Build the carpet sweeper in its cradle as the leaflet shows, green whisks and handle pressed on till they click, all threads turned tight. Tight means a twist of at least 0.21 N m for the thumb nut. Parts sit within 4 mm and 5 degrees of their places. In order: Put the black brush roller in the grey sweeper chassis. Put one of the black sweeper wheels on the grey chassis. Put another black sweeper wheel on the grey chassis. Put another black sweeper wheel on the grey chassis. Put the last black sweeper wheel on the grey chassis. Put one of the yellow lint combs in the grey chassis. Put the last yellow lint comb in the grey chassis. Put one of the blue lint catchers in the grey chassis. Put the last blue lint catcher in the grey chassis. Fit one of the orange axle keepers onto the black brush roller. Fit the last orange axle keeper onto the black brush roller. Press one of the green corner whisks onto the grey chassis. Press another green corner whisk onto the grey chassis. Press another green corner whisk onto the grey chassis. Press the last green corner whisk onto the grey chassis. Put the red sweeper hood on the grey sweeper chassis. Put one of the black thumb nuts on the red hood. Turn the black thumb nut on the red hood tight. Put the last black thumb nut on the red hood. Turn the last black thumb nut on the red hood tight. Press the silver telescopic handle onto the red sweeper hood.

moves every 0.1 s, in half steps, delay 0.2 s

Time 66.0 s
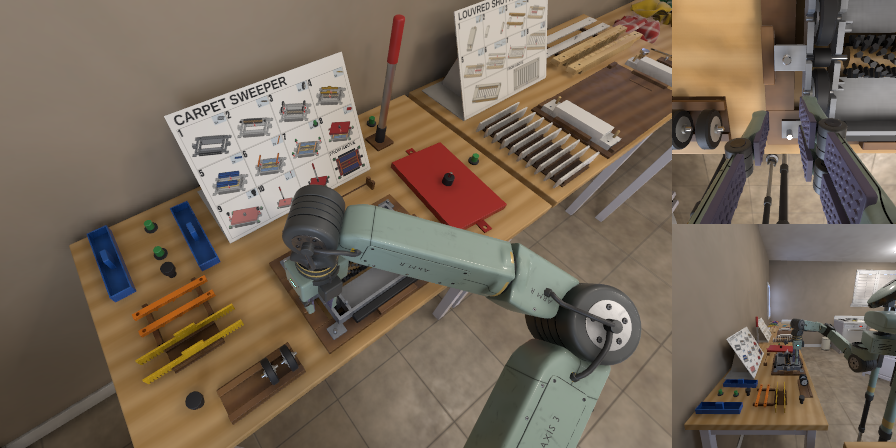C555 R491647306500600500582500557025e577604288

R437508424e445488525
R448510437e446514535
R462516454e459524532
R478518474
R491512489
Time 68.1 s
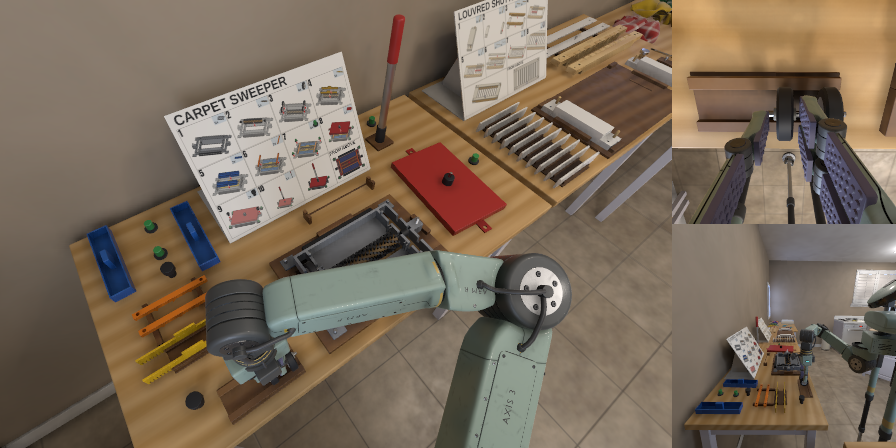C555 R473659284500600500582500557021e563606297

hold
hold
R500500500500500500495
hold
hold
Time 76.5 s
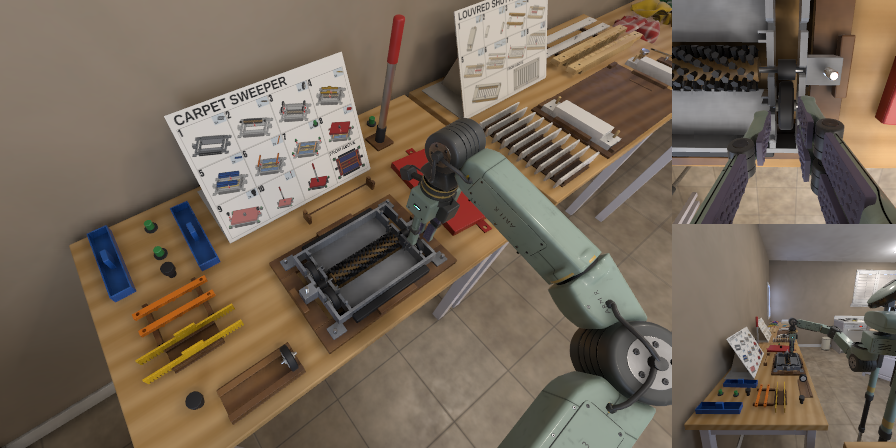C555 R547650347499600499582501558022e595612275

R430488397
R411500401
R402502410
R396502417
R391500421498500500503
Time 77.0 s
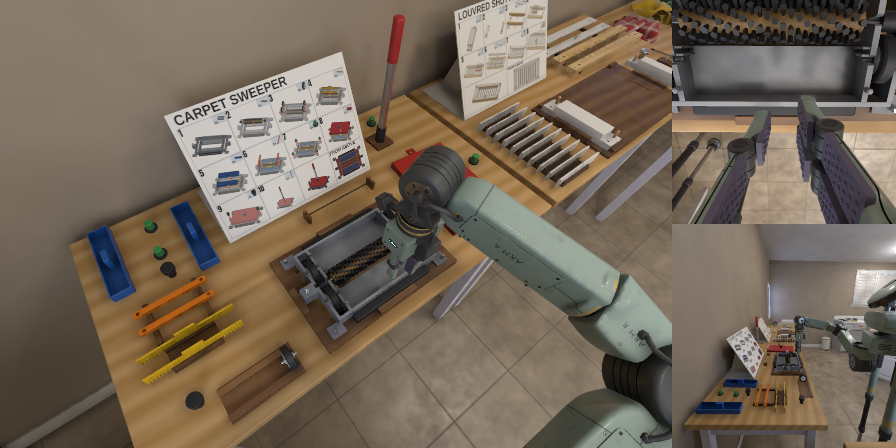C555 R529647323500600500582500558022e598606268

R389500423
R389500423e452480544
R391502423500500502500e444498557
R393504425e435508566
R402508432e432506562
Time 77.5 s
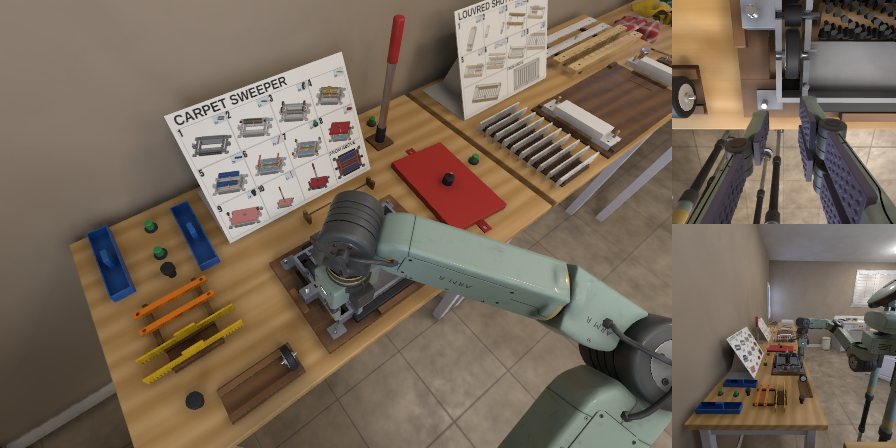C555 R501647303501600500582499557025e586600278

R413512441e430516561
R438516458e447518547
R464518474e469514527
R485512488
hold
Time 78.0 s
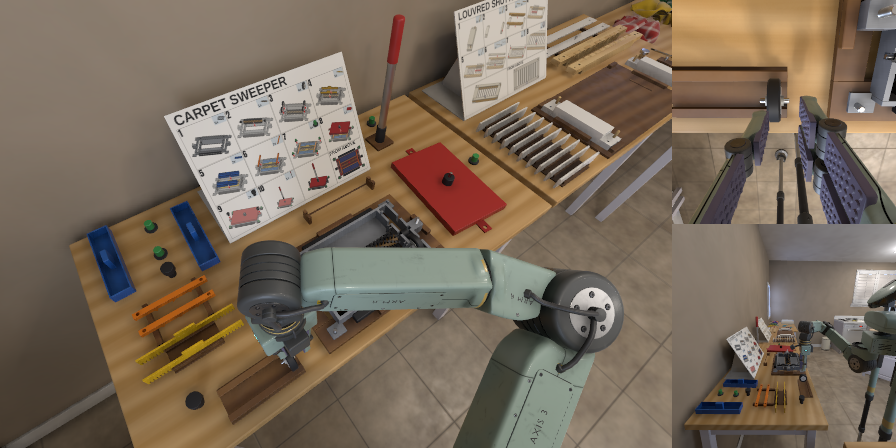C555 R483650290500600500582500557025e572603290

hold
R500500500
R500502500
R498514500
R498528500
R500534500
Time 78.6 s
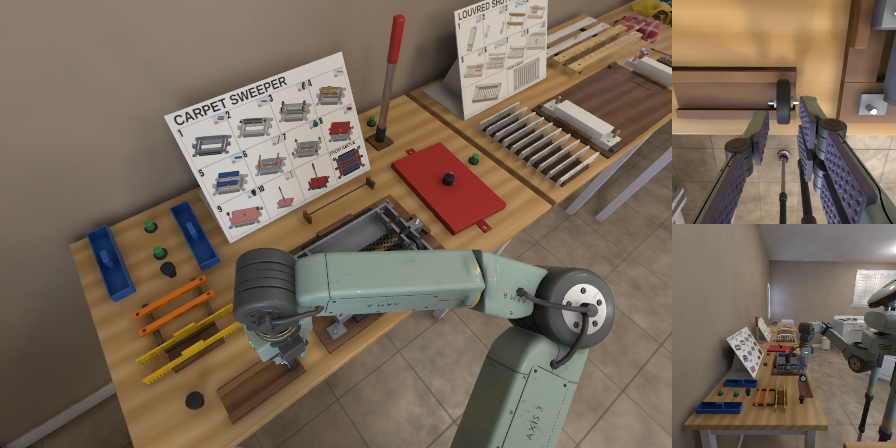C555 R482652289500600500582500557025e571603291

R500530500
R500520500
R500516500
hold
hold
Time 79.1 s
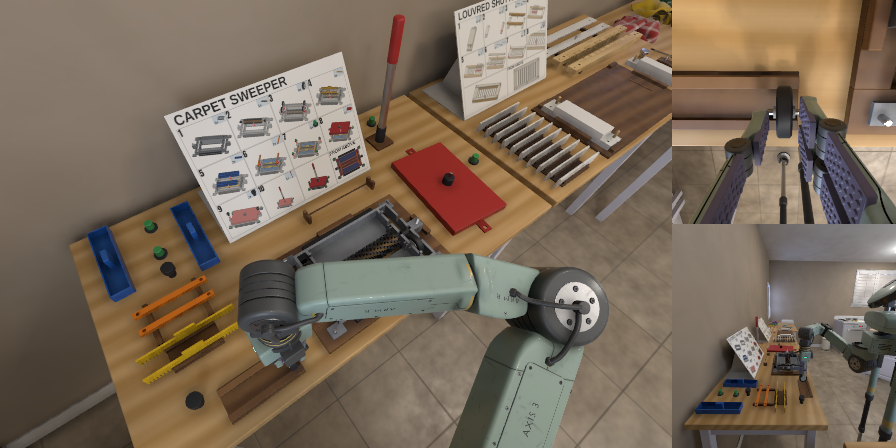C555 R482658289500600500582500557025e572606292

hold
R500500500500500500484
hold
hold
hold
hold
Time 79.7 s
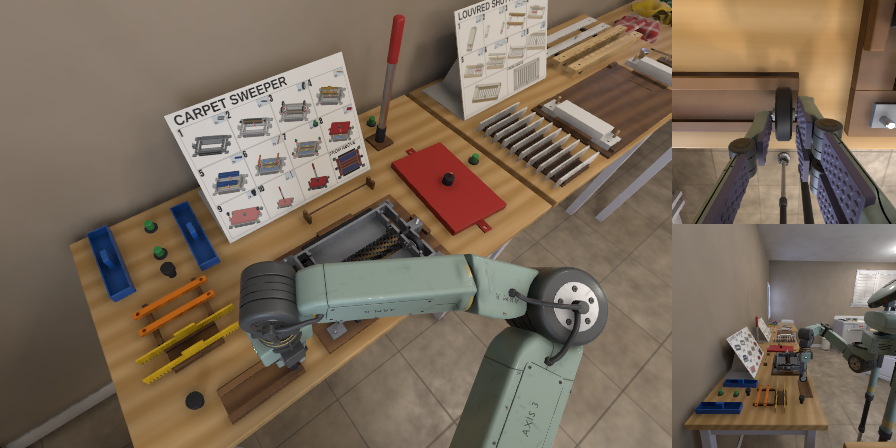C555 R482659290500600500582500557014e572606292

hold
R500500500500500500495
hold
hold
hold
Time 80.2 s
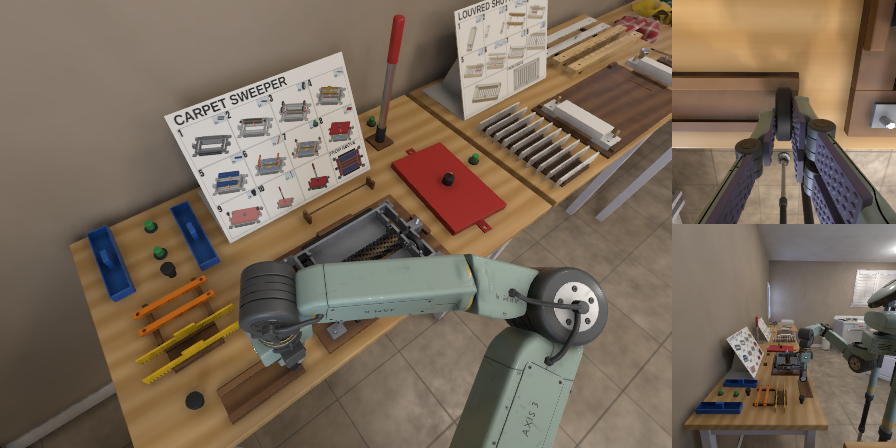C555 R482659290500600500582500557013e572606292

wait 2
R500478500
R504454502
R520432518
R542428538
R567444559
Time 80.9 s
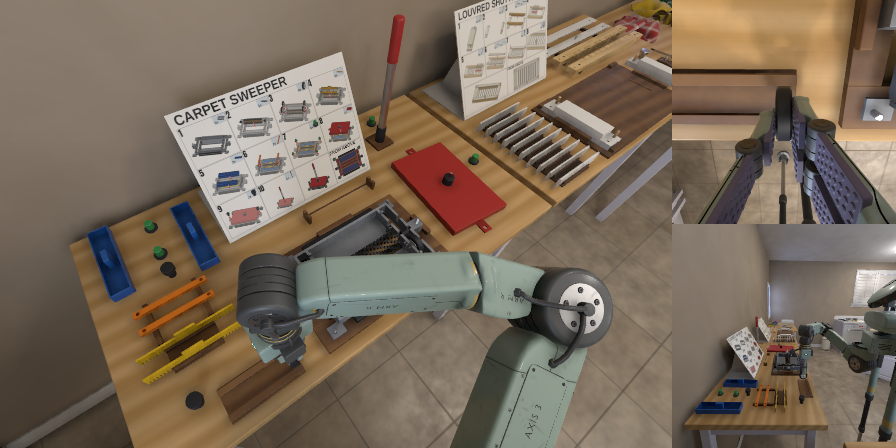C555 R483651291500600500582500558013e573603290

R581466572
R587486579
R588496583
R584500587e540502466
R583502593e529494469
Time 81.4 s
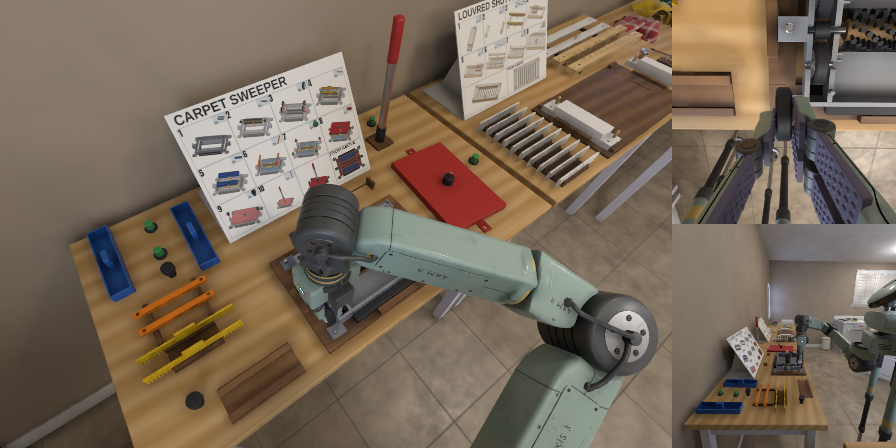C555 R503642309499600499582501557013e586608283

R577500594e517504486
R571502597
R564502605e493500505
R562502608e483482506
R556502610e474484516
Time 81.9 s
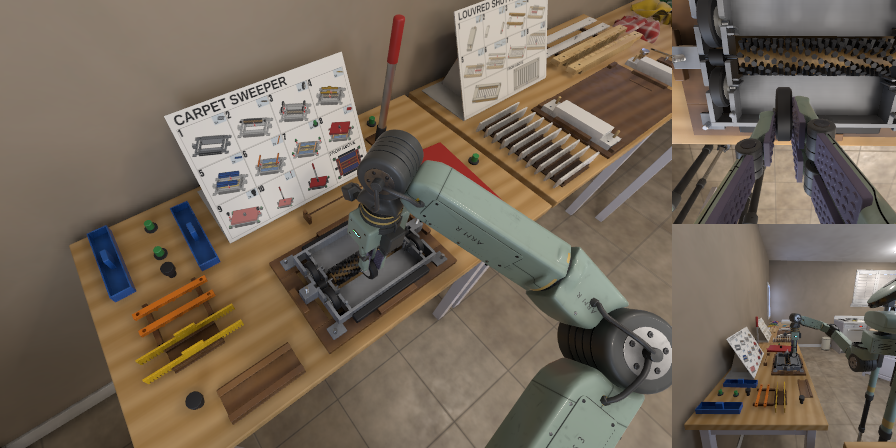C555 R522642334499600499582502557013e589609280

R552504608
R546510603
R541516594
R529528571
R518540544
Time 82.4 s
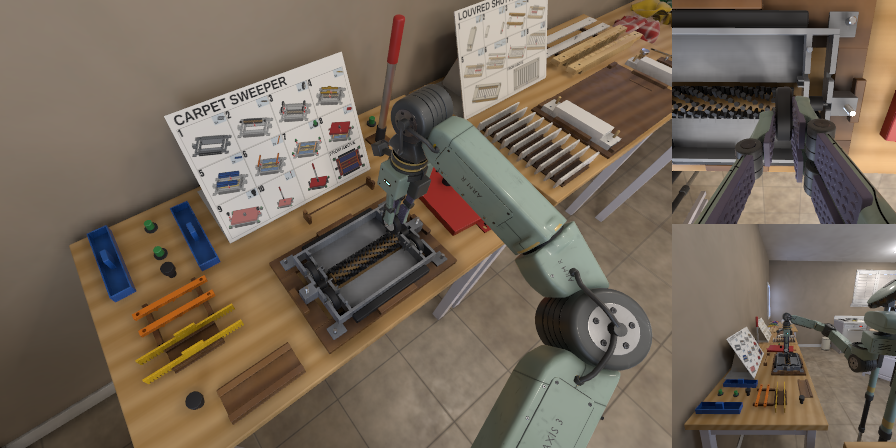C555 R535644360499600499582502557013e581609287

R508540523
R501532508
R498516500
hold
hold
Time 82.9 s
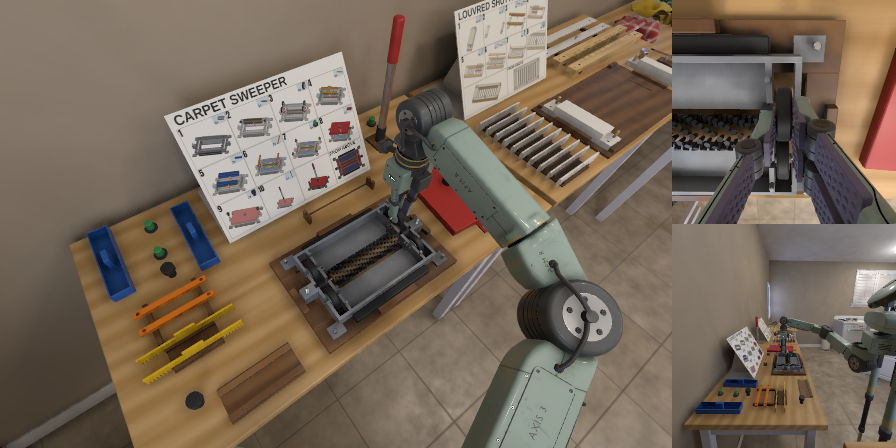C555 R538652366500600500582500558013e580613289

hold
R500502502
R500504502
R500506500
R500510500
R500512500
R500512500
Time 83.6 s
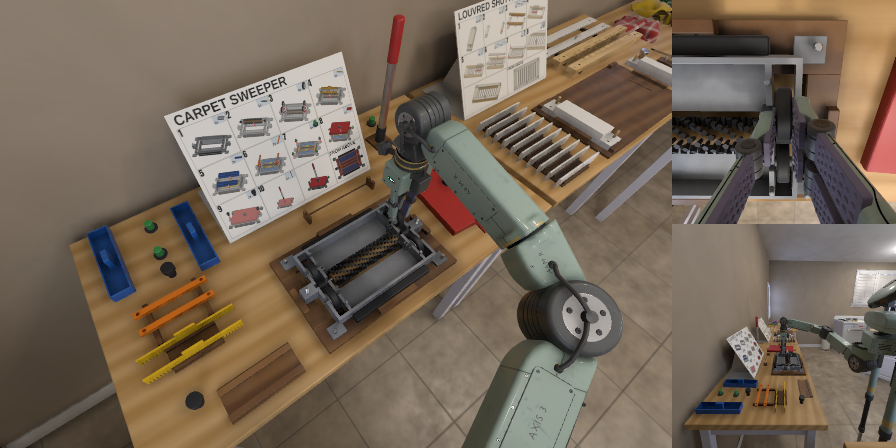C555 R538653366500600500582500557013e580613289

R500512500
R500512500
R500512500
R500512500
R500512500
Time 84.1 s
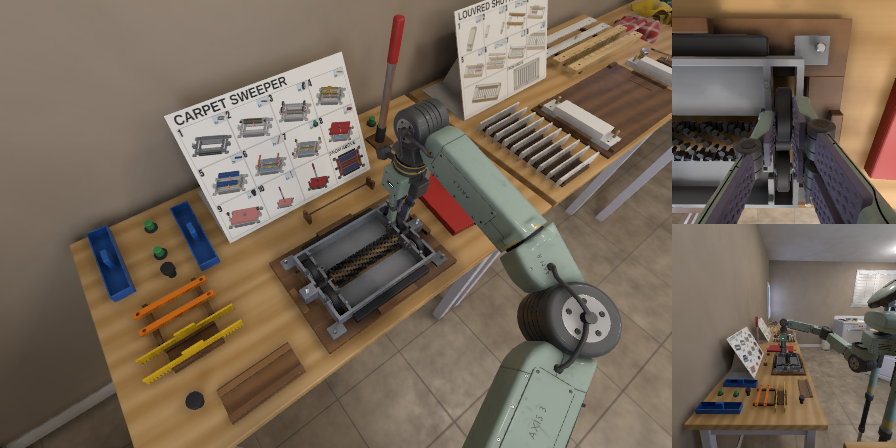C555 R538656366500600500582500557013e581615289

R500510500
R500506500
hold
hold
R500502500500500500510
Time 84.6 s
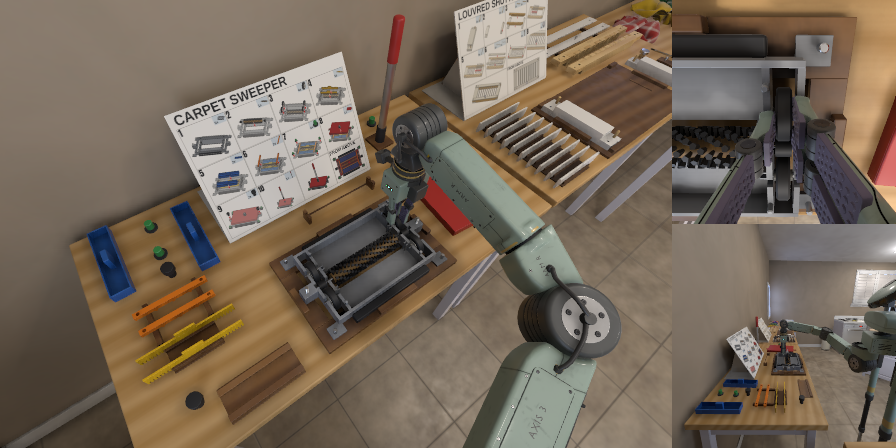C555 R538658366500600500582500557013e582616289

R500502500500500500509
R500500500
hold
hold
hold
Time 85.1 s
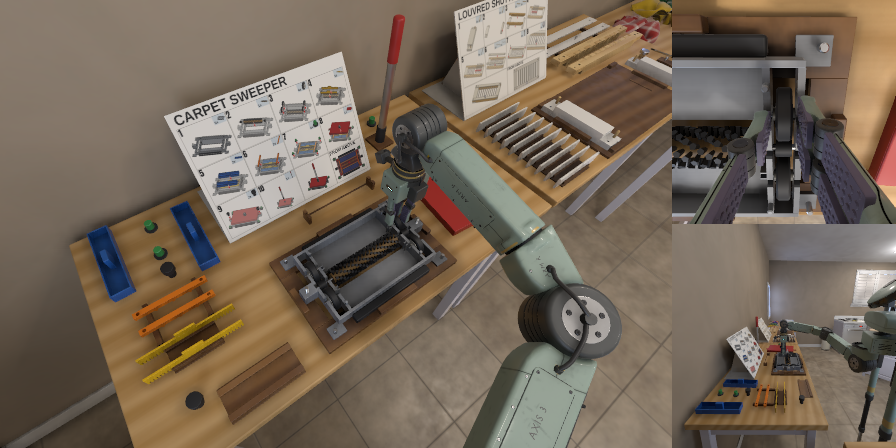C555 R538658366500600500582500557022e582616289

hold
hold
hold
hold
hold
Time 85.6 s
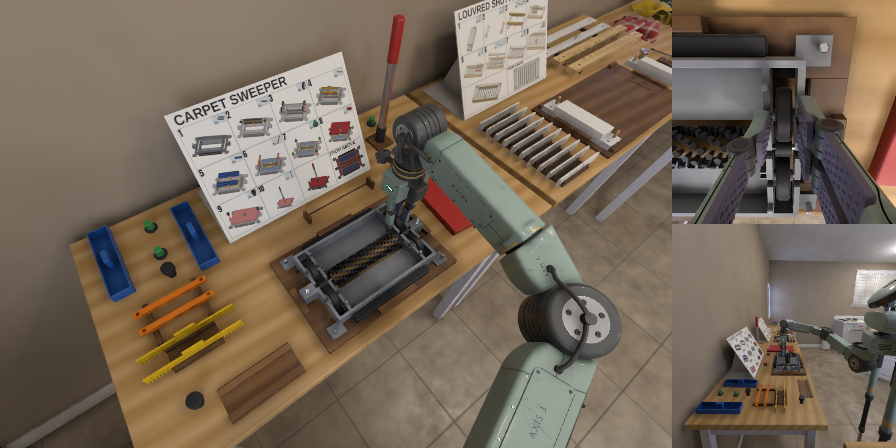C555 R538658366500600500582500557022e582616289

hold
R496478498
R489456493500498500500
R460446476500486500500
R432454459500474500500
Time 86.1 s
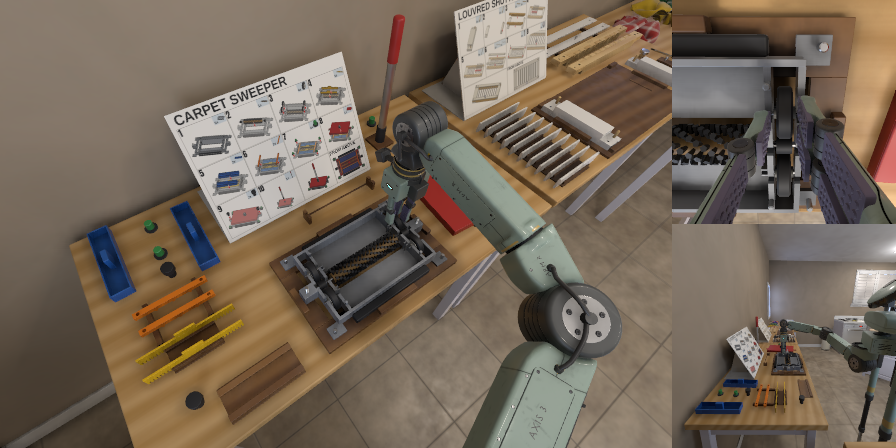C555 R537654365500600500582500558022e581613289

R405468445500462500500
R398482438500456500500
R394494435500454500500
R394500435498454500497
R392500435498454500500
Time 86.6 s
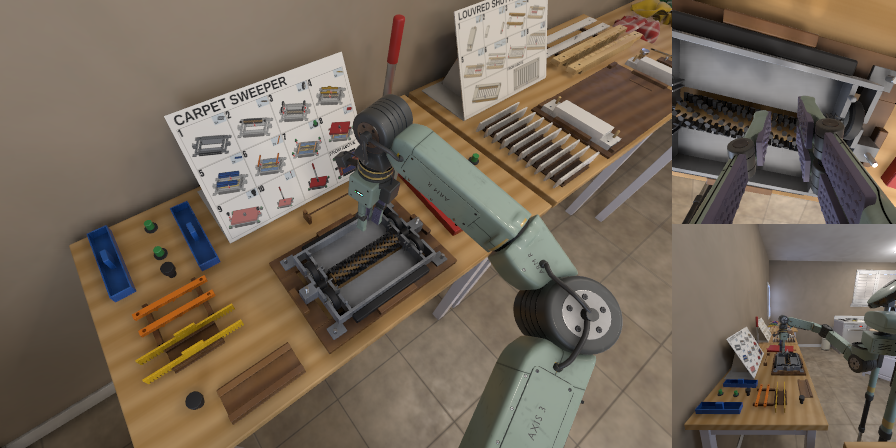C555 R514647352500600501559499581022e577609290

R394500437498454500500
R394500437500452502500
R392500435500452502500
R392500435500454502500
R392500435498454500500
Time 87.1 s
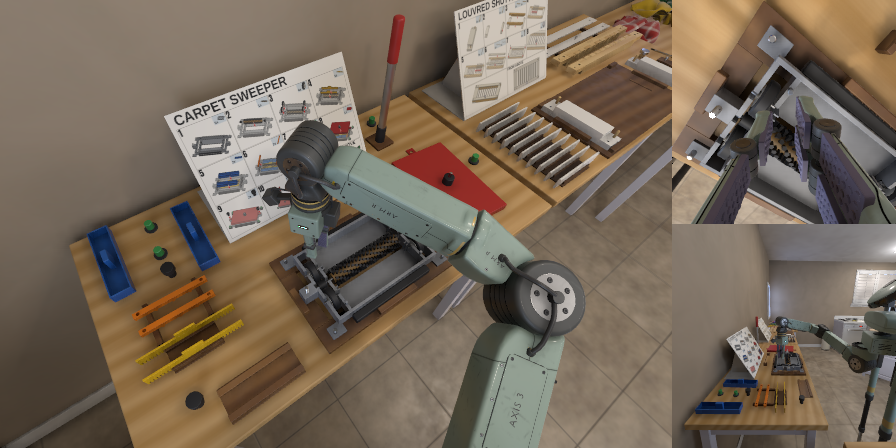C555 R487647335500600500521499598019e565609296

R394502435498454500500
R394502437500454500500
R394500435500454502500
R396500438500454502500
R394504435500452502500
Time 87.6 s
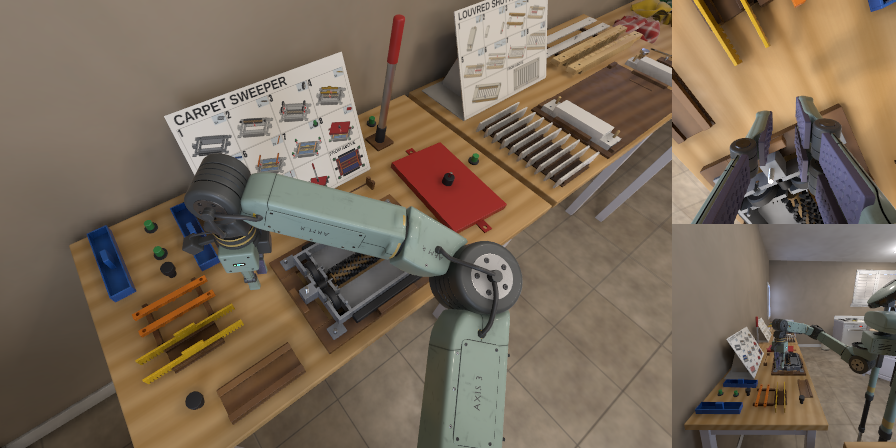C555 R460647319501600500480500598019e545608303

R397510440500454500500
R411518445500462500500
R426526455500468502500
R453530471500480502500
R475530486500490502500
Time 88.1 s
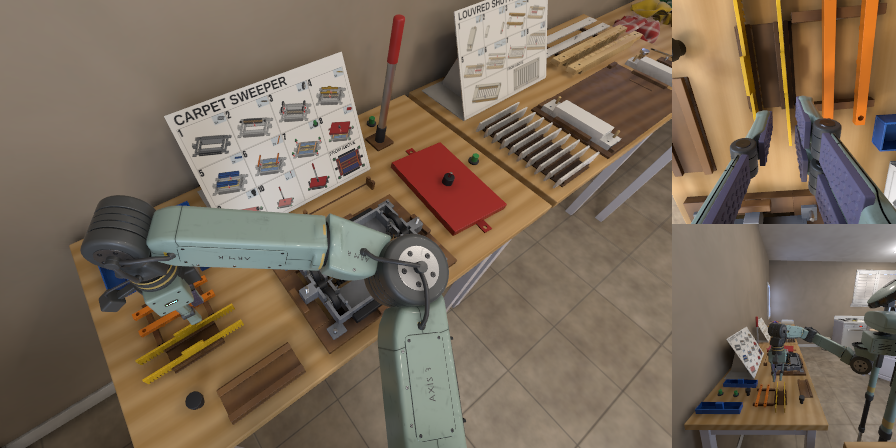C555 R435650304501600500446500584019e523609304

R490520495
hold
hold
hold
R500512502
R500524502
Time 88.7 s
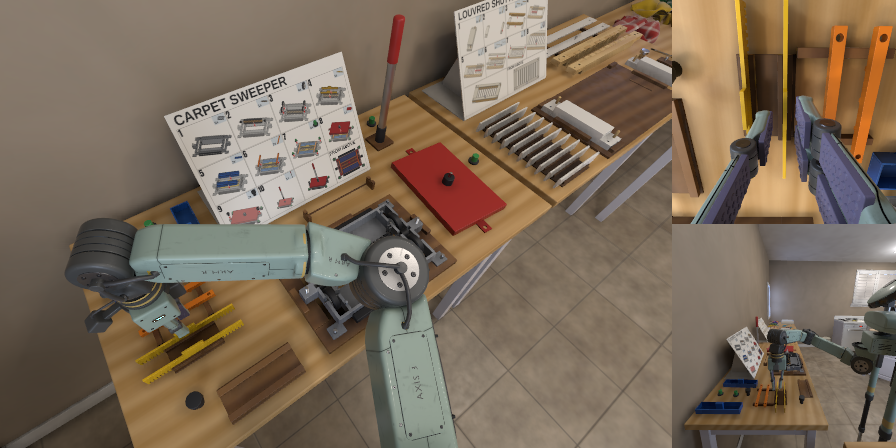C555 R432654302500600500442500582019e521611305

R500530502e503520506
R500526500e501520506
R500520500
R500514500
hold
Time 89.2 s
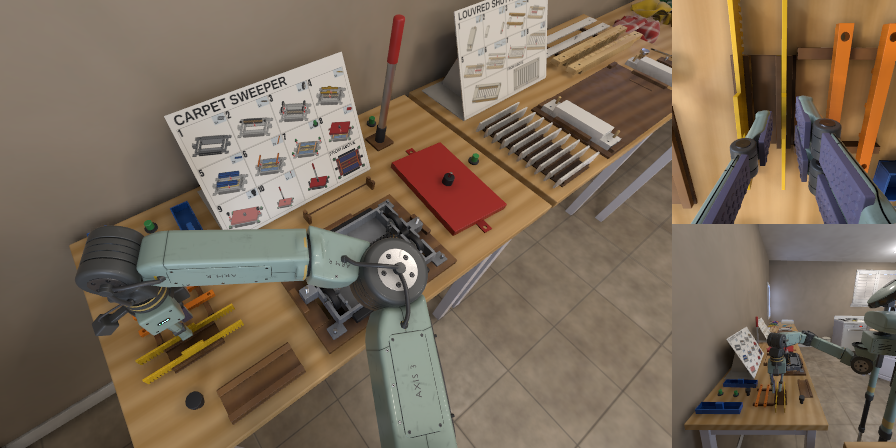C555 R432660302500600500442500582019e521615306

hold
R500500500500500500481
hold
hold
hold
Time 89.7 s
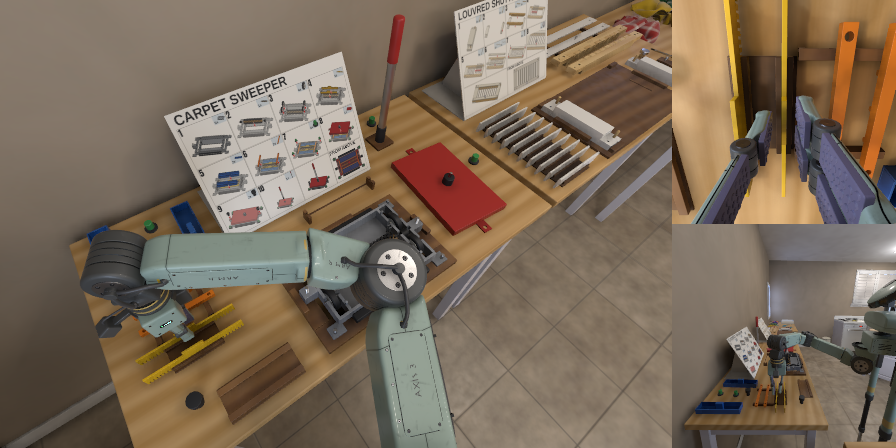C555 R432661302500600500442500582018e521616306

hold
hold
hold
hold
hold
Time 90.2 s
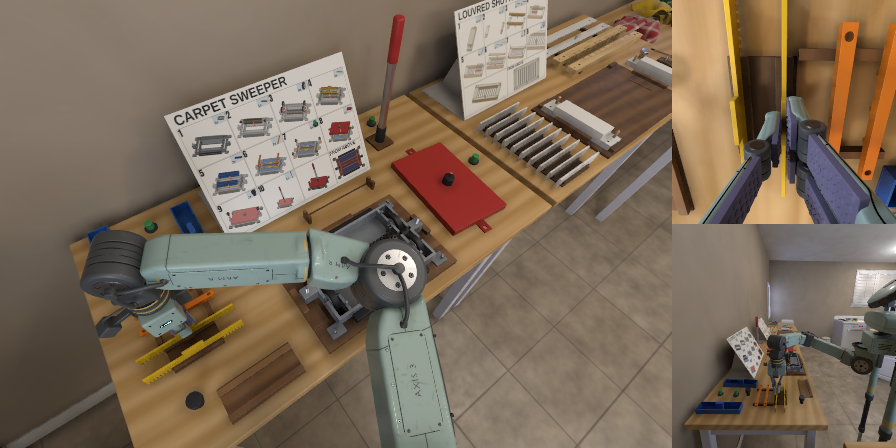C555 R432661302500600500442500582003e521616306

hold
R500478500
R504452500
R521424508
R545412516
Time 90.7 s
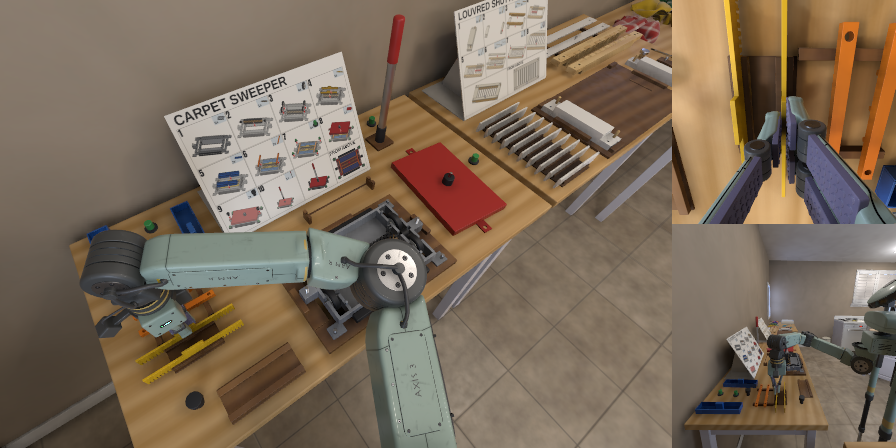C555 R432658302500600500442500582003e521613305

R574424529
R597446536
R611474541
R616488543
R618498544e607490476
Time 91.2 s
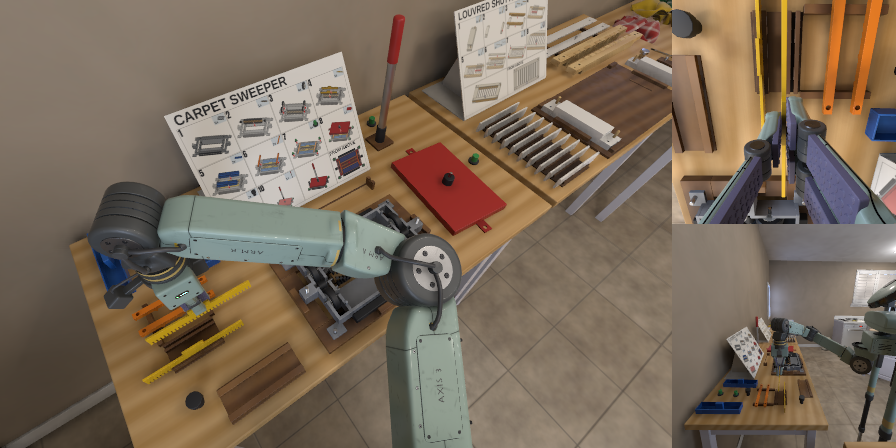C555 R449641308499600500442499582003e538608304

R614500543e603488470
R618502544
R614502543e589512471
R616502543e589492454
R616500543e581490452
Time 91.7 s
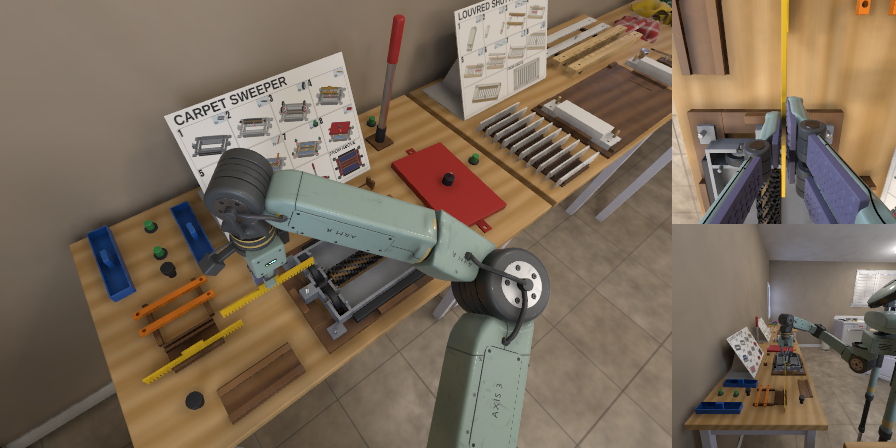C555 R479640319499600500442499582003e564608297

R614500543
R616504545e567502454
R611510541e559492451
R597514536e548500460
R576526529e539516474
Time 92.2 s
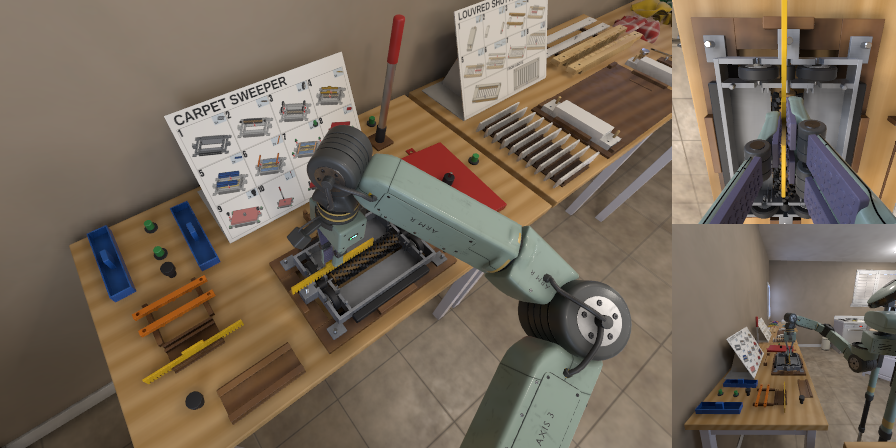C555 R509641331499600500442500582003e584607284

R554536521
R529538511
R512528503
R502518500
hold
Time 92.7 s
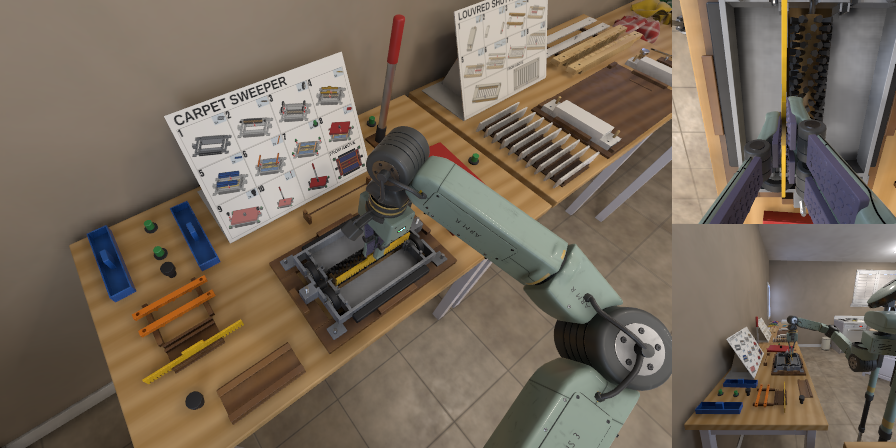C555 R524648337500600500442500582003e590612280

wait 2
R498500500
hold
R498504500502500500500
R500508500
R500510500
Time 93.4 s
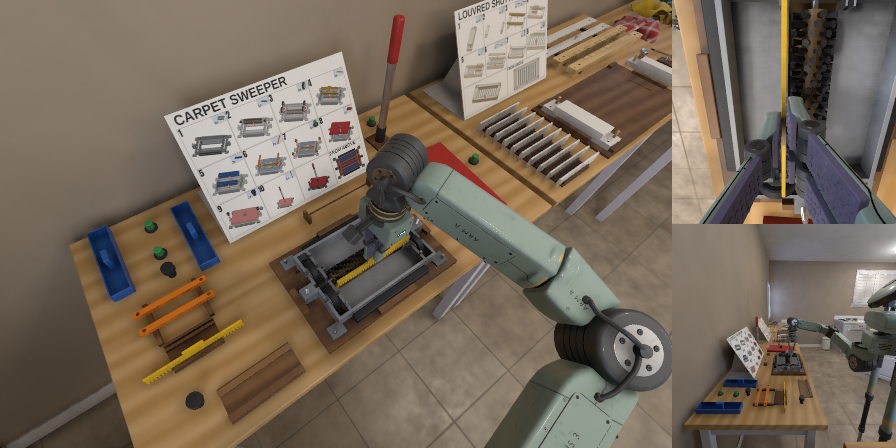C555 R524650337500600500442500582003e591612280

R502510500
R500510500
R500510500
R500510500
R500510500
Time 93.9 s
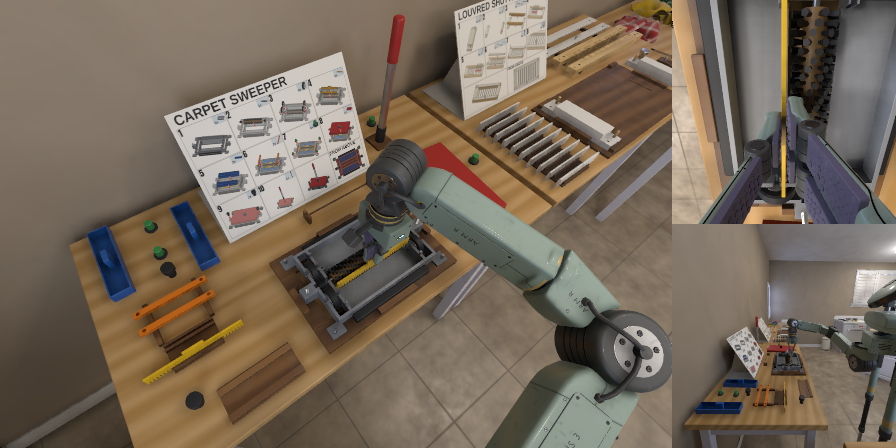C555 R524653337500600501442499582003e591614280

R500510500
R500510500
R500510500
R500510500
R500510500
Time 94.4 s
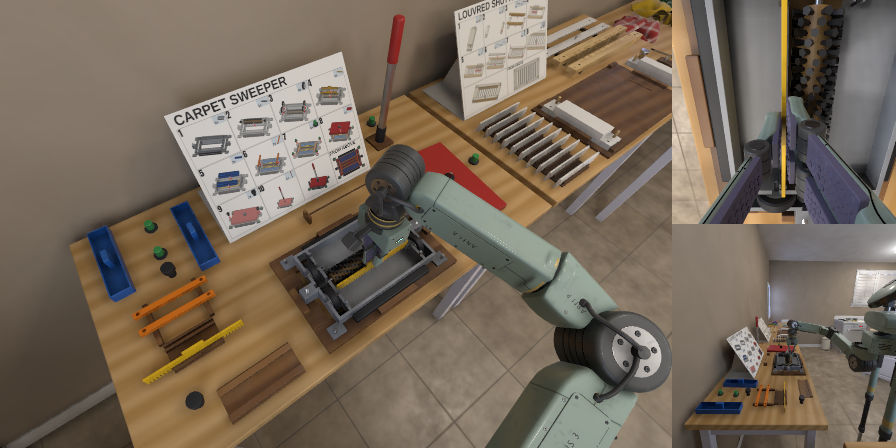C555 R524655337500600501442499582003e592615280

R500512500
hold
R500504500
hold
hold
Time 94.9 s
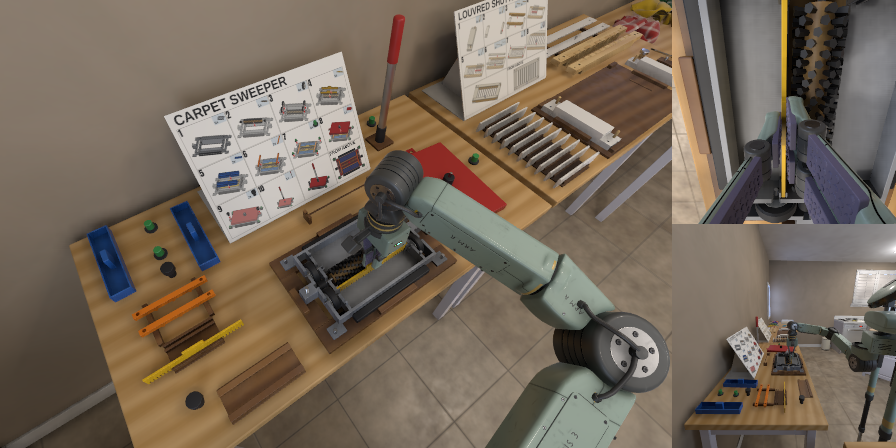C555 R524658337500600501442499582003e592616280

R500500500500500500510
R500498500500500500506
hold
hold
hold
hold
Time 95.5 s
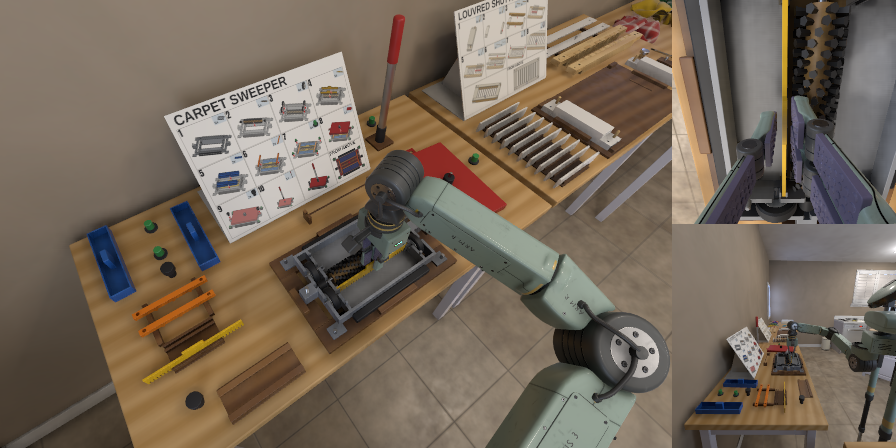C555 R524657337499600501442499582012e592616280

hold
R494482495
R483466486
R457464466
R429474445
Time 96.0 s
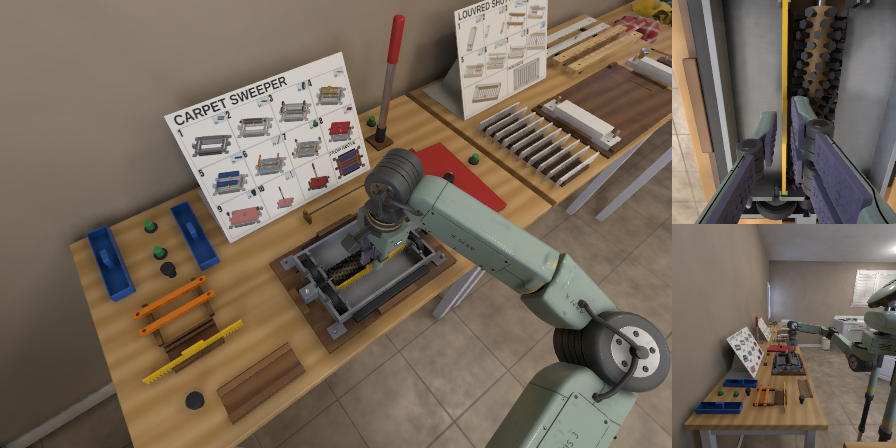C555 R522654335500600501442499582012e591614280

R412486433
R408492429498500500503
R404496428
R402500432
R400502436
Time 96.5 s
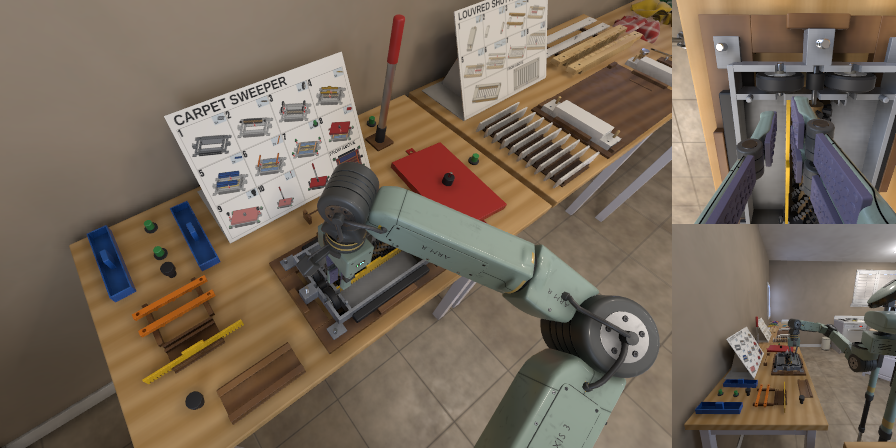C555 R501650319500600501442499582012e583608285

R399500442500500500504
R395500448
R390500453498500502503e410486539
R389500459e402494539
R389500465e394504538
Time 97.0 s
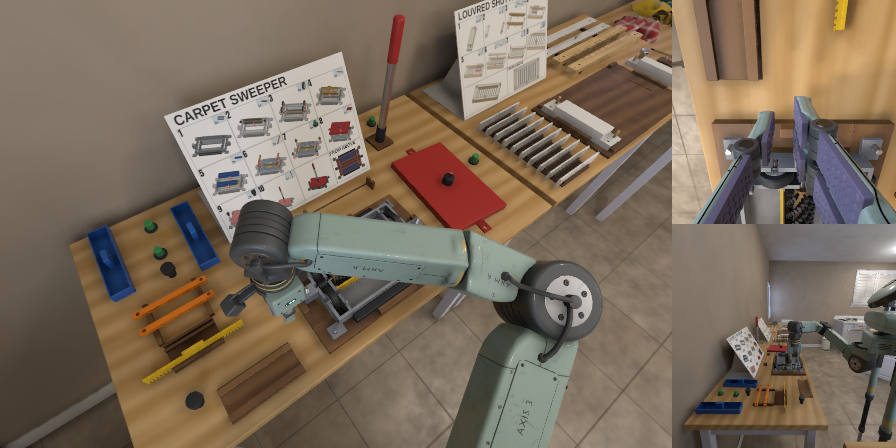C555 R474650304501600501442500582017e563602294

R387500467e388504531
R390504471
R402508474
R418512480
R443516486
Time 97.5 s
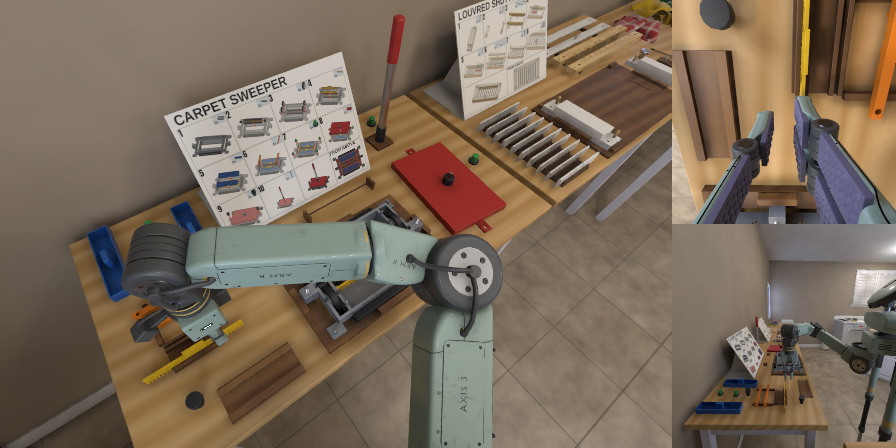C555 R446651296500600500442501582017e535601301

R467516493
R486512499
R496504500
R500500500500500500500
hold
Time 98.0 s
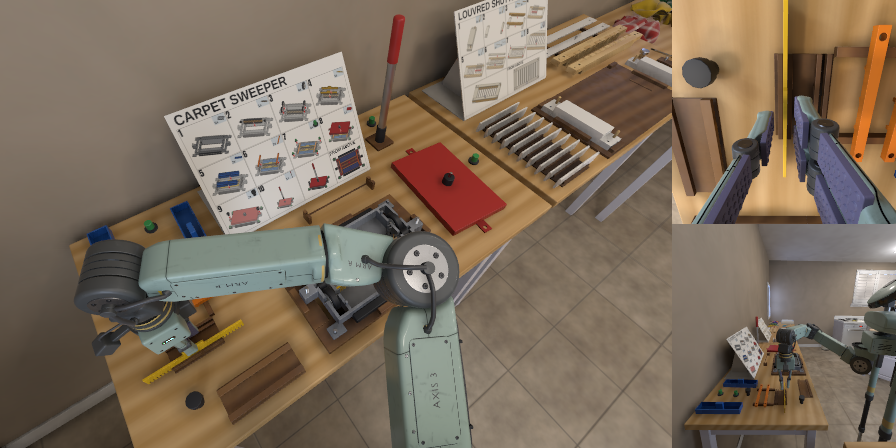C555 R438654294500600500442500582017e527602302

R500502502
R500512502
R500524500
R500530500
R500528500
R500520500
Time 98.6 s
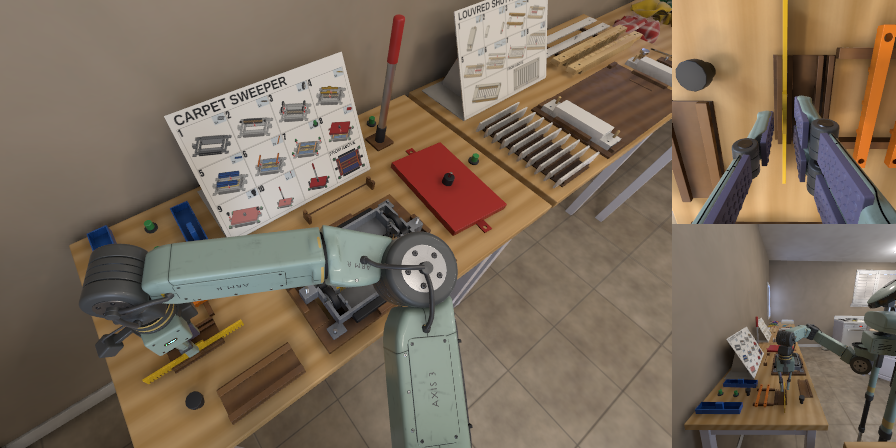C555 R438658294500600500442500582017e527604302

R500514500
hold
hold
hold
R500500500500500500483
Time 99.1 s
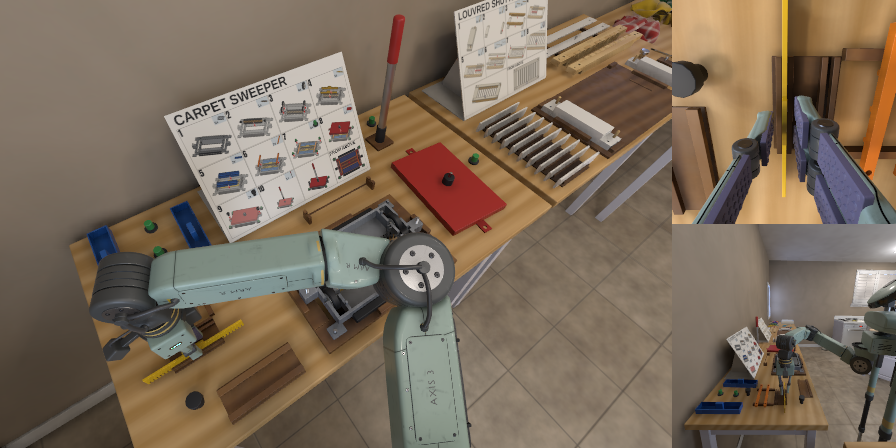C555 R438661294500600500442500582017e527605303

hold
hold
hold
hold
hold
hold
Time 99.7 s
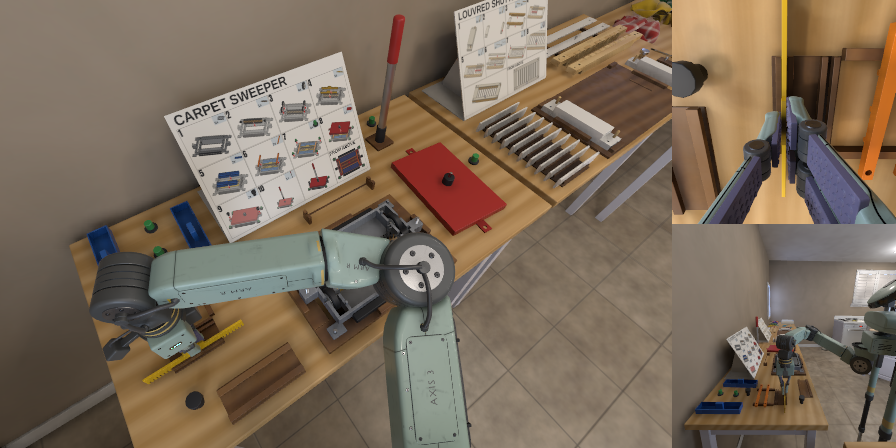C555 R438661294500600500442500582003e527605303

hold
hold
hold
R500474500
R506448505
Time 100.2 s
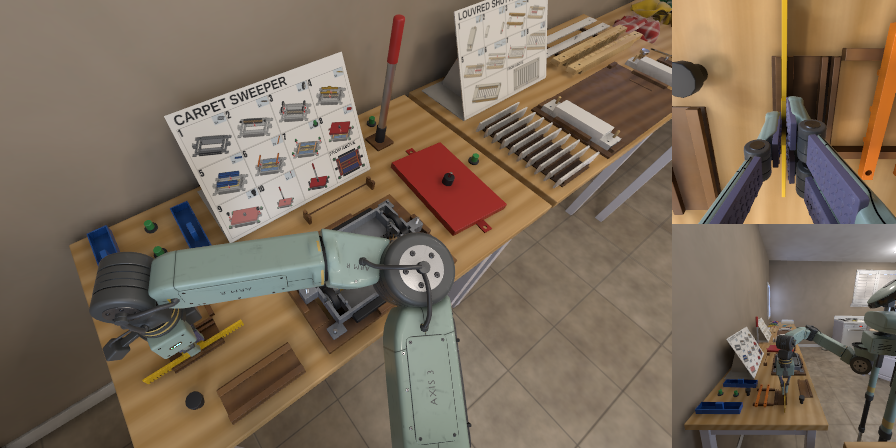C555 R438661294500600500442500582003e527605303

R528426525
R554426547
R576444570
R589470581
R596488588
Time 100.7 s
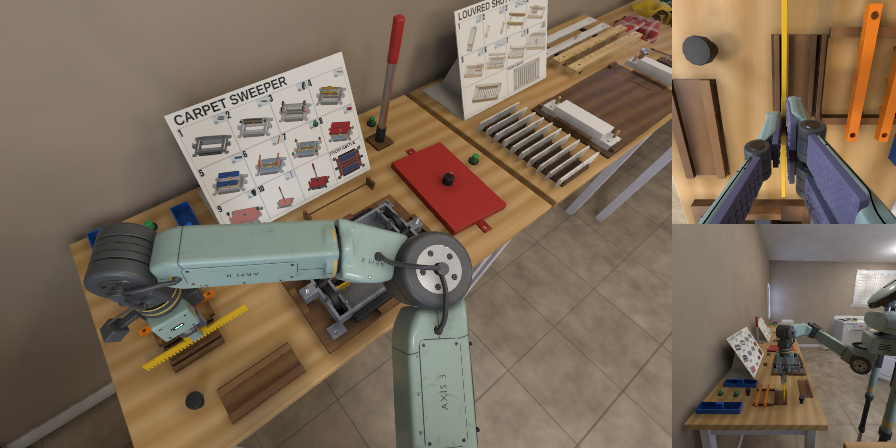C555 R445646300500600500442500582003e536601301

R600496590
R596500588
R596502586
R598502586
R602500586
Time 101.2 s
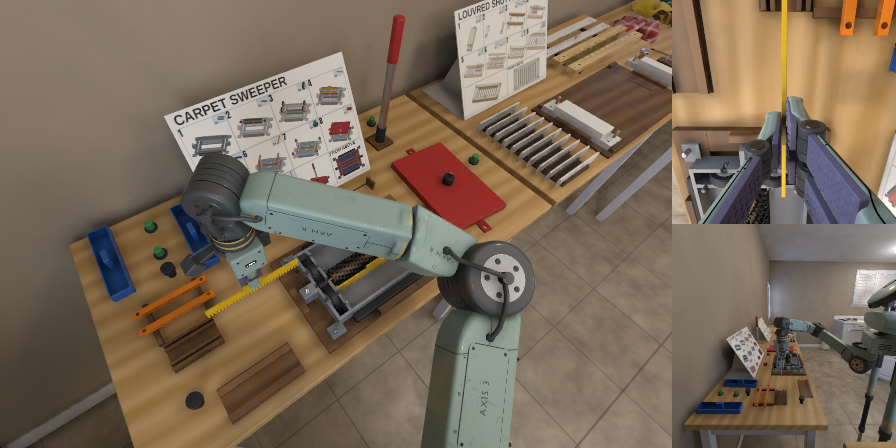C555 R470644323500600499442500582003e556605299

R604500583
R607502573
R611502555
R613502539
R594508523
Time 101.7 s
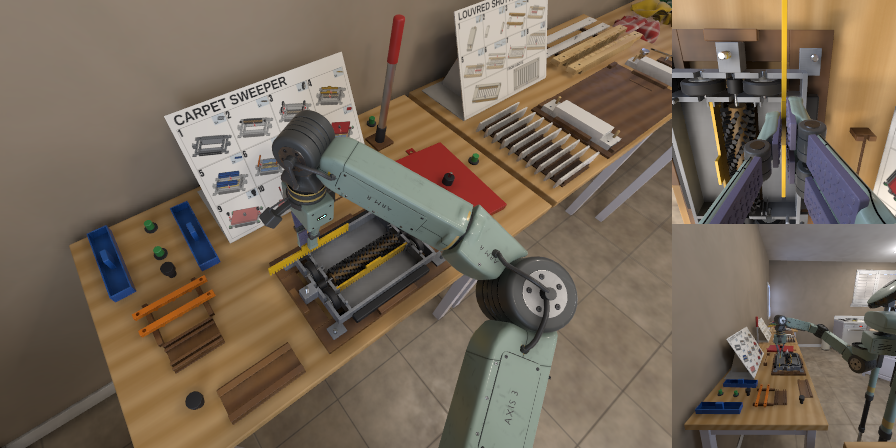C555 R496644343500600499442500582003e570609294

R571518513
R544526506
R520528502
R504520500
hold
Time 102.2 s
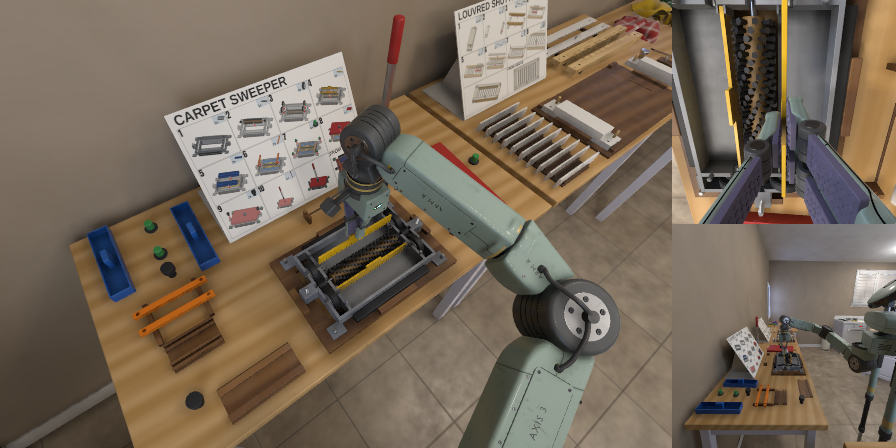C555 R516648348500600500442500582003e580613290

hold
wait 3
R498500500
R498502500
R498506500
R500510498
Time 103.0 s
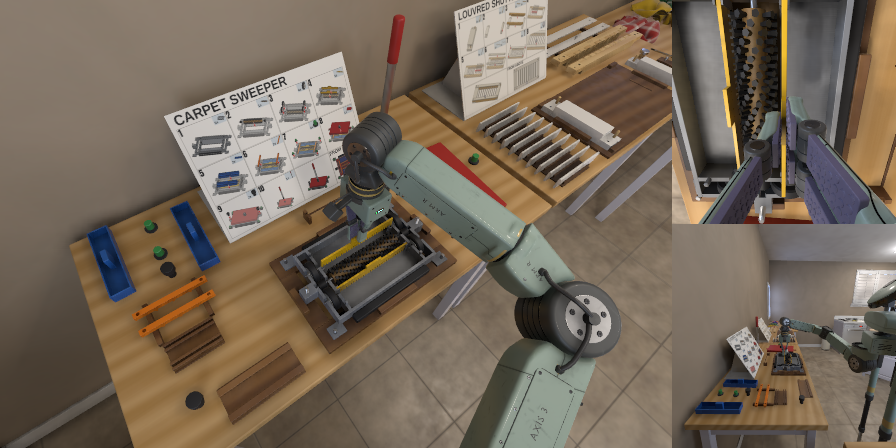C555 R515650348500600500442500582003e580613290

R500510498
R502510500
R500498500
hold
hold
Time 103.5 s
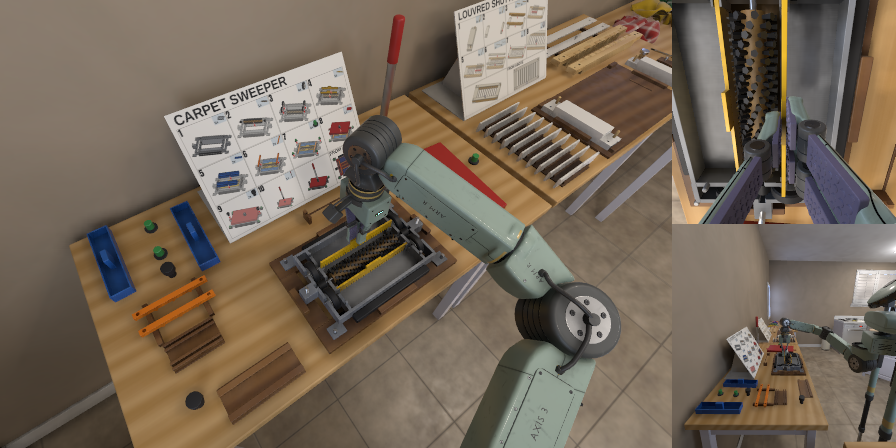C555 R515651348499600499443500582003e580614290

hold
hold
hold
R500502502
hold
R500502500
